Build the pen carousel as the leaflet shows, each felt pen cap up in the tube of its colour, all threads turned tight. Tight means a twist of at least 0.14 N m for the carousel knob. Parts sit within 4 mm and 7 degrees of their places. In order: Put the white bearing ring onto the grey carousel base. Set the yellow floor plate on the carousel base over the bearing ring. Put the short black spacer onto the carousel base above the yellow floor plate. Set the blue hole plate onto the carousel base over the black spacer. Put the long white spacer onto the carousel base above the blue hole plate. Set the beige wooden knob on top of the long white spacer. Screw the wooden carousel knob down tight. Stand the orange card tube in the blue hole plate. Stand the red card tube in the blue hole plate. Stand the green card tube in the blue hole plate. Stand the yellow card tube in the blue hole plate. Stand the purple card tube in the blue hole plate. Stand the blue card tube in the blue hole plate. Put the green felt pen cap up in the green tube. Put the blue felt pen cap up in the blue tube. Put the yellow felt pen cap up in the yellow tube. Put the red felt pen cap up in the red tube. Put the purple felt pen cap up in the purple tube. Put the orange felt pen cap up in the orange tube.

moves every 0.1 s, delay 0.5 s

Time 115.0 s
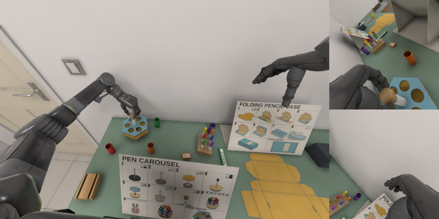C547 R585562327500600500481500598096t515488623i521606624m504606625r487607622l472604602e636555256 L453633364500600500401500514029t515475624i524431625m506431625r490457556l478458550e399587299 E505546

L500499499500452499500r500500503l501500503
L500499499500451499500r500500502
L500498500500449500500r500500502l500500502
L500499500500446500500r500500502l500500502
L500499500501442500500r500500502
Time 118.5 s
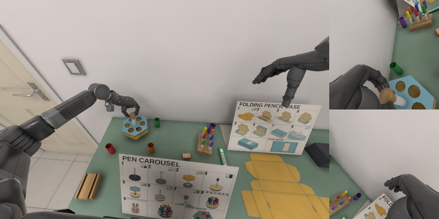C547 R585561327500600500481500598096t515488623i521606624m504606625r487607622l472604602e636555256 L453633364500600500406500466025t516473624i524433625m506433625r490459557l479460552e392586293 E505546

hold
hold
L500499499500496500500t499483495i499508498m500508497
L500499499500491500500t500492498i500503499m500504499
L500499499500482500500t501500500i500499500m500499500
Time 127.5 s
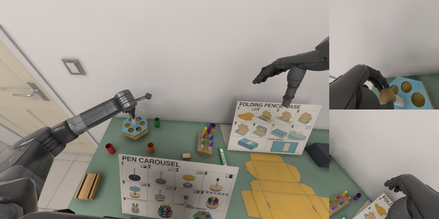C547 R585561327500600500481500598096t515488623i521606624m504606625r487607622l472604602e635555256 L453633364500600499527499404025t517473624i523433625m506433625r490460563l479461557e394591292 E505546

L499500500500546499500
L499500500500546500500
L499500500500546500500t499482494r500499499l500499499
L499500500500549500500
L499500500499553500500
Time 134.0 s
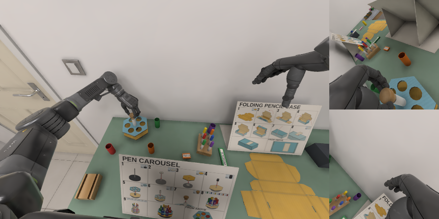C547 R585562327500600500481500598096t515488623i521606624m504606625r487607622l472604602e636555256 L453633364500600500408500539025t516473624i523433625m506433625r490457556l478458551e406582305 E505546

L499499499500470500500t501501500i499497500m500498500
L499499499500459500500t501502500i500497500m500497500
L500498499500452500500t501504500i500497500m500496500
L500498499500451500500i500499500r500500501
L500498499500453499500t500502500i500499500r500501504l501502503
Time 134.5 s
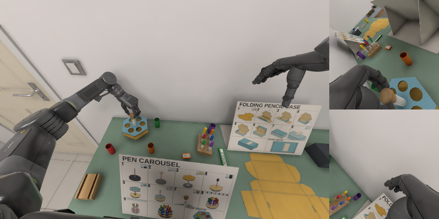C547 R585562327500600500481500598096t515488623i521606624m504606625r487607622l472604602e636555256 L453633364500600500404500529029t515475624i524432625m507432625r490457556l478458552e402582303 E505546

L500499498500455499500t499501500l500501502
L501499499500455499500i501499500r500502506l501501505
L501499499500456500500
L500499499500454500500r500501505l500500503
L500499500501452500500r500500502l500500502
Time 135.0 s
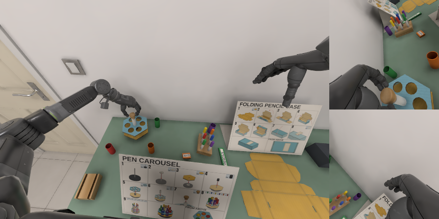C547 R585561327500600500481500598096t515488623i521606624m504606625r487607622l472604602e636555256 L453633364499600500409499459037t516479624i523428625m507427625r490458557l478459552e388581291 E505546

L500499500501448500500i500499500r500500502
L500499500500443500500
L499499500500439500500l500501501
L500499500500439500500
L499499500500443501500
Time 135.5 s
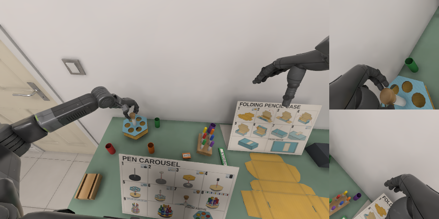C547 R585561327500600500481500598096t515488623i521606624m504606625r487607622l472604602e636555256 L453633364500600499462499407038t515479624i524427625m507427625r490460565l478460557e386583288 E505546

L499499499499452501500e541510522
L499499499499464501500l501500500
L499499498499479501500
L499500498
hold
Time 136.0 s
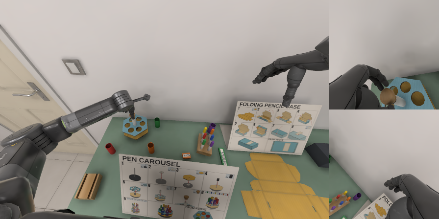C547 R585561327500600500481500598096t515488623i521606624m504606625r487607622l472604602e636555256 L453632364501600501555500416038t515480624i524426625m507427625r490460566l478461559e403592299 E505546

hold
L499499500500501500500t500499500m500501500
L499500499500504500500t500494500i500505500m500506500
L499500499500509500500t500488500i500511500m500512500
L499500499500517500500t500489500i500511500m500512500
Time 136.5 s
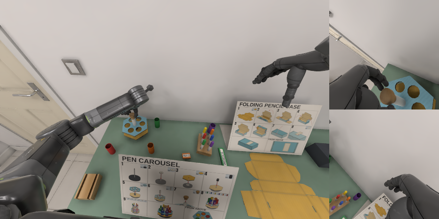C547 R585562327500600500481500598096t515488623i521606624m504606625r487607622l472604602e635555256 L453633364500600500585500447038t515480624i524426625m507427625r490460566l479461559e412594303 E505546

L499500499500526500500t500499499i500505500m500501499
L499501499500538500500t500492497i499500499m499504497r500500499l500500499
L499502499500548499500t501483495i498503498m499507496r500500497l500500498e460485479
L499501499500556499500t501479494i498506498m500509496l501500497
L499500499500560499500r500500497
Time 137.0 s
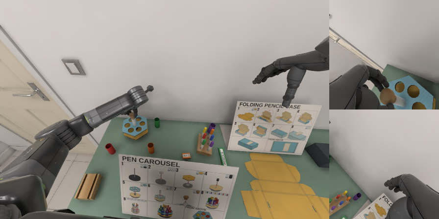C547 R585562327500600500481500598096t515488623i521606624m504606625r487607622l472604602e635555256 L453633364500600500580500440027t515475625i524433625m507433626r490460566l479461559e409594302 E505546

L499500499500558500500i499507498m500510497r500500497l501500497
L499500499500554499500e476476486
L499500500500550499500r500500497l500500498
L499500500500547499500t500481494l500500498
L499500500500544499500r499500497
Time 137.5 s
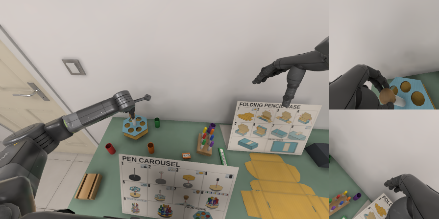C547 R585562327500600500481500598096t515488623i521606624m504606625r487607622l472604602e636555256 L453633364500600500519500402025t516474624i523433625m506434625r491460563l479461557e392587292 E505546

L499500500500543500500
L499500500500544500500t499481494r500499498l500499499
L499500500500546500500
L499500500500549500500
L500500500500553500500r499498499l500499499
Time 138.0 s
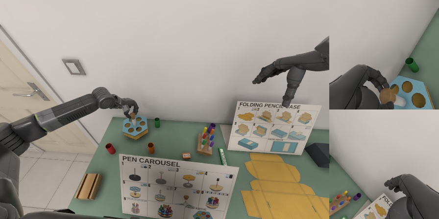C547 R585562327500600500481500598096t515488623i521606624m504606625r487607622l472604602e636555256 L453633364500600500437500422025t516473624i523433625m506434625r491460559l479461553e385579289 E505546

L500500500499549500500
L500500500499542500500
L500499499500527500500
L500499499500512500500t498481495r500499499l500499500
hold
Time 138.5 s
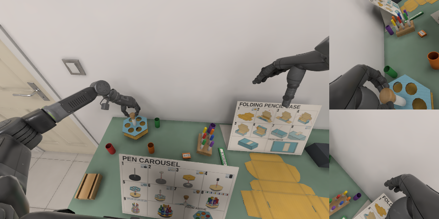C547 R585561327500600500481500598096t515488623i521606624m504606625r487607622l472604602e636555256 L453633364500600500401500489025t516473624i523433625m506433625r491459557l479460552e395581298 E505546

hold
hold
L500499499500497501500t498488497i500505499m500507498
L500499499500492500500t500497500i500501500m500502500
L500499499500483500500t500501500i500499500m500499500
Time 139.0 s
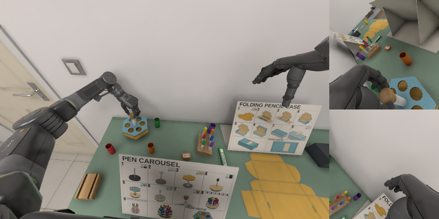C547 R585562327500600500481500598096t515488623i521606624m504606625r487607622l472604602e636555256 L453633364501600500407501537025t516473624i523433625m506433625r490457556l478458551e405581305 E505546

L499499499500475500500i499498500m500499500e478499485
L499499499500464501500t501501500i500498500m500498500
L499498499500456500500t501501500i500497500m500497500
L500499498500452500500t500505500i500495500m500495500r500501502l500501501
L500498499500452499500i500496500r500503503l501502505
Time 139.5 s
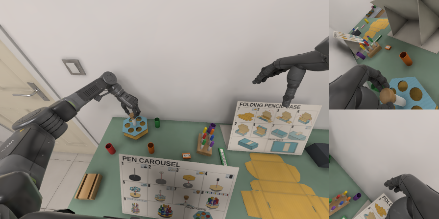C547 R585562327500600500481500598096t515488623i521606624m504606625r487607622l472604602e636555256 L453633364501600500405501531027t515475625i524433625m506433626r490457556l478458551e402581303 E505546

L500499499500454499500i500498500r500502506l500501503
L500498499500456499500t500501499m500499499r500501504l501502503
L500500499500456500500t500499500l501502503
L500499499500455500500r500500502
L500499500500454500500r500500502
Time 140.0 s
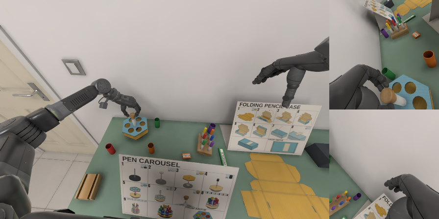C547 R585562327500600500481500598096t515488623i521606624m504606625r487607622l472604602e636555256 L453633364499600500406499465036t515478625i524427625m506428626r490458557l478459552e389580292 E505546

L500498500501451500500r500500502l500500502
L500499500501446500500t500501500r500500502
L500499500500443500500r500500502
L500499501500443500500r500500502l500499501
L500499500500446501500e541516527
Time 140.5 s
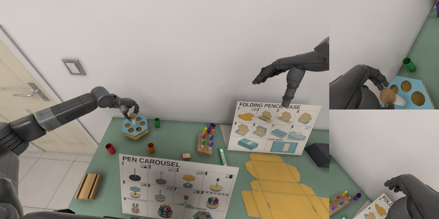C547 R585562327500600500481500598096t515488623i521606624m504606625r487607622l472604602e636555256 L453633364500600499456499410038t515479624i524426625m506426625r490460563l479462557e386581288 E505546

L499499499500455501500
L499499499499465501500
L499499499499480501500
L499499498499492501500
L498499499
